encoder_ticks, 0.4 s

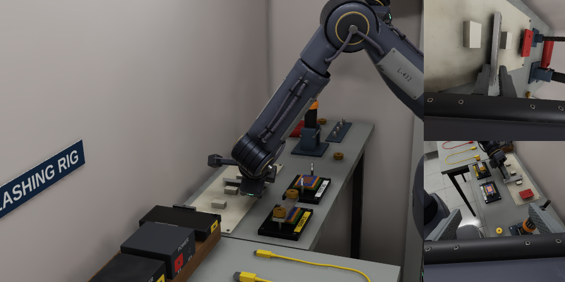R joints 37 -11 31 115 42 68 83, 360 -114 289, 23 78 -59, 96 -27 1, 110. L joints 3 43 -24 98 62 59 121, 516 185 22, 24 -74 -63, 0 -64 76, 14. Torso joints 424. Camera 69 1428 619, 38 -86 -35, -92 -39 -5
2463,1928,2402,3358,2528,2820,2991,110,2082,2537,1770,3159,2750,2716,3420,14,424

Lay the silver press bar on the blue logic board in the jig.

2463,1928,2402,3358,2529,2820,2991,110,2092,2529,1761,3147,2735,2736,3428,14,424
